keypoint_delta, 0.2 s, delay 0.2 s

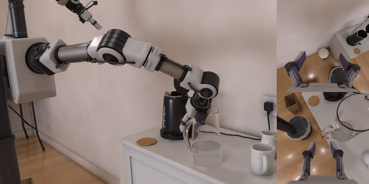R 161 379 1129, -20 81 56, 98 11 19, 46. L -229 9 1983, 67 73 13, 19 0 -98, 96. Camera 1361, -1 20 98, 100 7 0

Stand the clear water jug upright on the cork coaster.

R507520492492488510484467539 L500500500500500500500500500
